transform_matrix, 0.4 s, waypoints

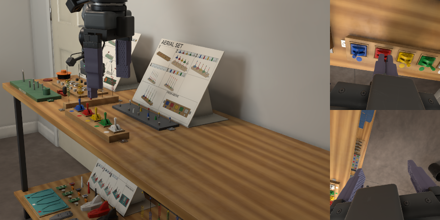R 522 -226 1100, 0 0 -100, 0 -100 0, 94. L 97 357 879, 0 0 -100, 86 -52 0, 5. Base. Camera 928 -904 1268, -38 88 -29, 92 40 2
right matrix: 1.000 0.000 0.000 0.522 0.000 -1.000 0.001 -0.226 0.000 -0.001 -1.000 1.100; gripper: 0.094
left matrix: 0.517 0.856 0.000 0.097 0.856 -0.517 -0.001 0.357 -0.001 0.001 -1.000 0.879; gripper: 0.005
base: 0.000 0.000 0.000

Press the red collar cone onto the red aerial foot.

right matrix: 1.000 0.000 0.000 0.522 0.000 -1.000 0.000 -0.226 0.000 0.000 -1.000 1.100
left matrix: 0.517 0.856 0.000 0.094 0.856 -0.517 -0.001 0.357 -0.001 0.001 -1.000 0.877; gripper: 0.000
